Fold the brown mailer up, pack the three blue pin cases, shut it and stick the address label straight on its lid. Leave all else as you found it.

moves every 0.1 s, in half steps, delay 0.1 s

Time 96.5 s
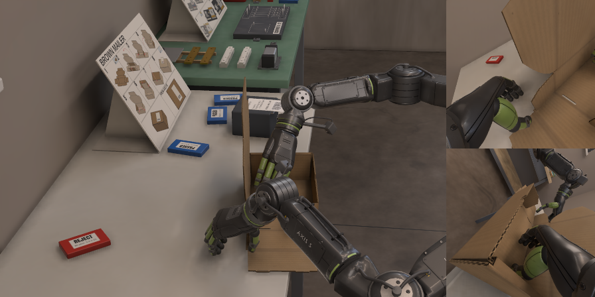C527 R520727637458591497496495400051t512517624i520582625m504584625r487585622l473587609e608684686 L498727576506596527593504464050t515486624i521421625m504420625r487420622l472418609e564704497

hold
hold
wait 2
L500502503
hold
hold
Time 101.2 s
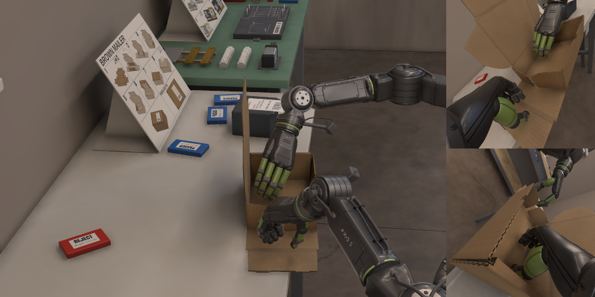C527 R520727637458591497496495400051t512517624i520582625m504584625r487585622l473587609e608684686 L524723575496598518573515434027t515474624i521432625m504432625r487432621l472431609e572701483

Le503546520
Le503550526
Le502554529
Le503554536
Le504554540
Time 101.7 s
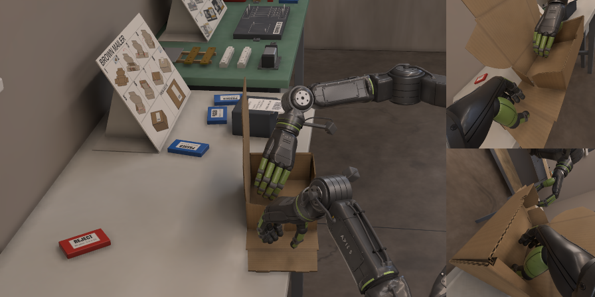C527 R520727637458591497496495400051t512517624i520582625m504584625r487585622l473587609e608684686 L524723575496598518574515434027t515474624i521432625m504432625r487432621l472431609e573712489

Le505554545
L498502501500502500500t500504500i500496500m500496500r500496500l501495500e508554545
L509508480505504509500t500516500i500484500m500485500r500488501l500483500e537544501
L527516453512506521500t500527500i500473500m500473500r501479501l500478498e579534445
L537518440514508527500t501531499i500468499m500474501r500467500l499476494e604520415
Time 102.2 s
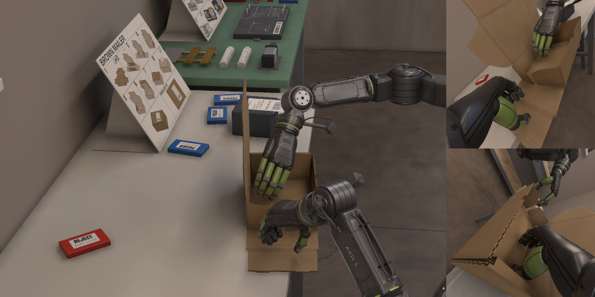C527 R520727637458591497496495400051t512517624i520582625m504584625r487585622l473587609e608684686 L526724572492597522571521433048t515484625i521421626m504422626r487424622l472418610e577727497

L537516440515510529500t501522498m500477499r500476500l501484494e614508415
L537520443514510527500t500515497m500487499r500485498l501491496e623510433
L535530441515512526500t498516496r500495499l500496498e636524459
L535522441518512529500t499505499l499497499e637528483
L534520440517510528500t500500501
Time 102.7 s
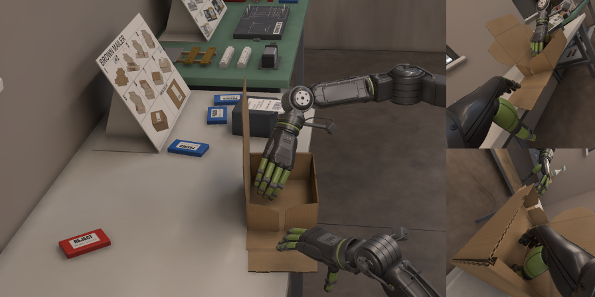C527 R520727637458591497496495400051t512517624i519582625m504584625r487585622l473587609e608684686 L535728555469587538555549433096t515514622i521396625m504394625r488393622l472397603e609731478

L531526442517508528500t500498501
L526538449518508526500
L512560470519506524500
L496582498520504519500
L492572542517502512500
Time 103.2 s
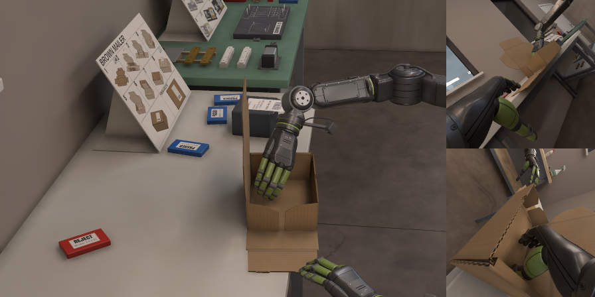C527 R520727637458591497496495400051t512517624i519582625m504584625r487585622l473587609e608684686 L542739542452570554536571440096t515512623i521396625m504394625r487393622l472397603e639741485

L497540577
L498488568501500502500l500498499
L498440540
L498418530498498494500m503495500
Rt504501500 L496414537496492485500m503495500e452478456
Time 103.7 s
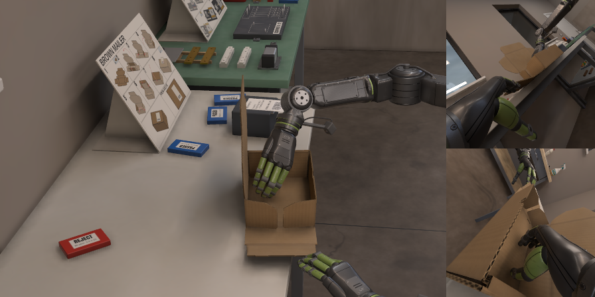C527 R519727638457590498495495400055t511509624i518575625m504584625r487585622l473587609e608684686 L541738555449563558534577446096t515512623i521396625m502396625r487393622l472396602e641748495

L498416545494490482500m503496500e433488474
L498418552489492483500e408500496
L496422557483498488500e378496504
L495426558477506490500m500500499e352474500
L492440555471512495500i500496499m499502500e349452497
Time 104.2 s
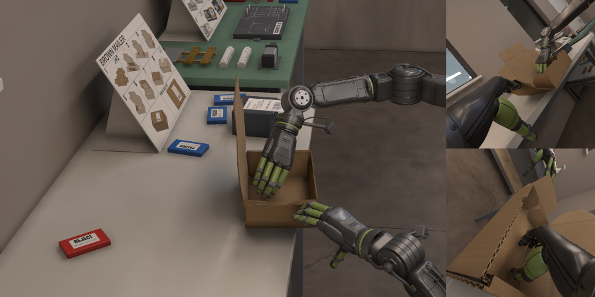C527 R519727638457590498495495400055t511509624i518575625m504584625r487585622l473587609e608684686 L541716568455575549545566441096t515512623i521397625m505391625r487393622l472395602e619745491

L493458549467514500500i500495498e365440500
L493468546467516503500m499501500
L492472545467518503500
L487480541472520510500i501498499
L483490539480524516500
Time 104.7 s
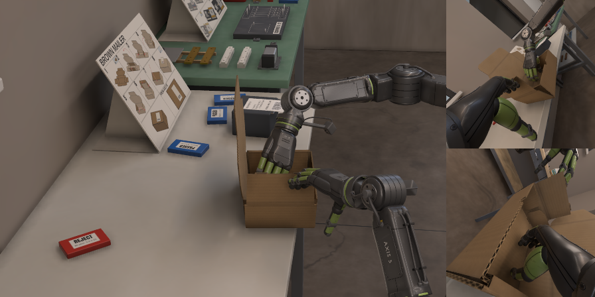C527 R519727638457590498495495400055t511509624i518575625m504584625r487585622l473587609e608684686 L539706580459586530534545417096t515512623i520394624m504393625r487393622l472395602e583729493

L480502539489528519500
L474512535496528524500i501500500
L474516531500528526500i501501501
L474516531501528524500
L480512523501520517500i501500500
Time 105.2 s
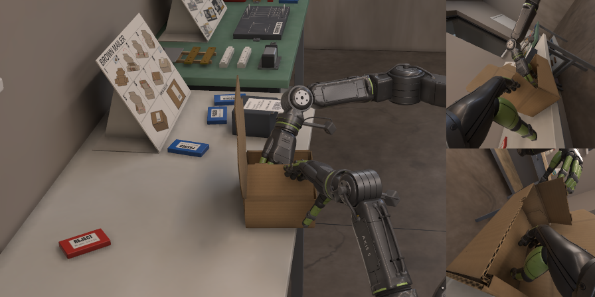C527 R519727638457590498495495400055t511509624i518575625m504584625r487585622l473587609e608684686 L533708589450579535503542409096t515512623i521394624m504393625r487393622l472395602e577726497

hold
L497502505
Li500497498
hold
Li500495498
L486506511494500502500
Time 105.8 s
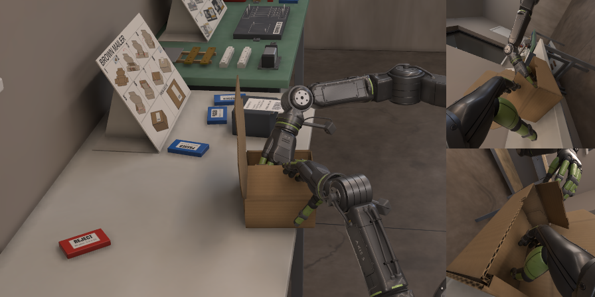C527 R519727638457590498495495400055t511509624i518575625m504584625r487585622l473587609e608684686 L531709592448576539495543410096t515512623i521397625m504393625r487393622l472395602e577727498

L469510525487496506500i501495498
L458514531482494509500i501495498
L454518529479494509500
L455522520477496510500i501495498
L456526512476496511500
